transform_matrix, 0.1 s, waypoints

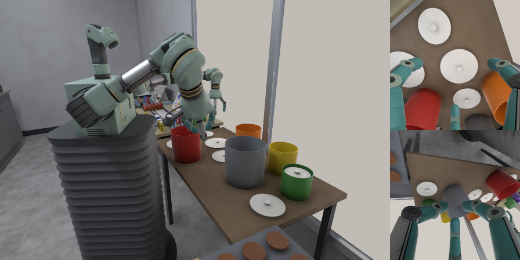R 428 -310 365, 17 47 -87, -14 88 45, 28, tips 0 -22 146, 19 11 147, -19 11 147. L 546 479 212, -1 -1 -100, 92 39 -1, 118, tips 0 67 147, 58 -34 147, -58 -33 147. Base. Camera 409 -911 589, 0 94 -34, 100 -1 -3
right matrix: -0.976 -0.138 0.170 0.428 -0.043 0.881 0.472 -0.310 -0.215 0.453 -0.865 0.365; gripper: 0.028; thumb: 0.000 -0.022 0.146; index: 0.019 0.011 0.147; middle: -0.019 0.011 0.147
left matrix: -0.385 0.923 -0.008 0.546 0.923 0.385 -0.009 0.479 -0.005 -0.011 -1.000 0.212; gripper: 0.118; thumb: 0.000 0.067 0.147; index: 0.058 -0.034 0.147; middle: -0.058 -0.033 0.147
base: 0.000 0.000 0.000

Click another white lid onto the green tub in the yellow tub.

right matrix: -0.976 -0.137 0.168 0.428 -0.042 0.879 0.474 -0.309 -0.213 0.456 -0.864 0.365; gripper: 0.029
left matrix: -0.407 0.913 -0.002 0.535 0.913 0.407 -0.012 0.494 -0.010 -0.006 -1.000 0.184; gripper: 0.102; thumb: 0.000 0.062 0.147; index: 0.049 -0.028 0.147; middle: -0.048 -0.028 0.147
